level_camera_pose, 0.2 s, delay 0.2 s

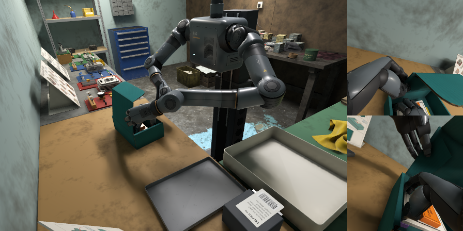R -169 553 791, -20 94 -28, -81 -32 -48, 52, tips 17 13 124, 27 81 124, 6 82 125, -16 81 121. L -203 419 746, -50 53 69, 79 -4 61, 0, tips 17 -36 123, 24 -51 124, 6 -55 124, -14 -58 120. Base. Camera 597, -2 50 86, 100 5 0
R458638448480594472419468452052t500500500i500500500m500500500r500500500 L449605437450553569579496561000t500500500i500500500m500500500r500500500 B500500500

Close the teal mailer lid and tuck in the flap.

R456639450480594472419468452053t500500499i500501501 Lt505474488i499512494m500514492r499500500
